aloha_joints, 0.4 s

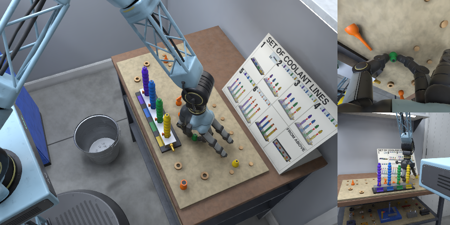R joints -23 52 -37 113 57 32 7, 660 -73 37, 3 -4 -100, 49 -87 5, 18, tips 0 -23 176, 30 124 158, 0 18 178, -30 124 158. Torso joints 582. Base. Camera 297 -450 957, 30 47 -83, 84 -54 0
[-0.401, 0.910, -0.640, 1.979, 0.997, 0.551, 0.130, 0.12, 0.000, -0.023, 0.176, 0.030, 0.124, 0.158, 0.000, 0.018, 0.178, -0.030, 0.124, 0.158, 0.582, 0.000, 0.000, 0.000]

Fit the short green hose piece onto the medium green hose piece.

[-0.445, 0.868, -0.696, 1.995, 0.960, 0.592, 0.152, 0.00, 0.000, -0.015, 0.174, 0.030, 0.120, 0.161, 0.000, 0.008, 0.175, -0.030, 0.119, 0.162, 0.582, 0.000, 0.000, 0.000]
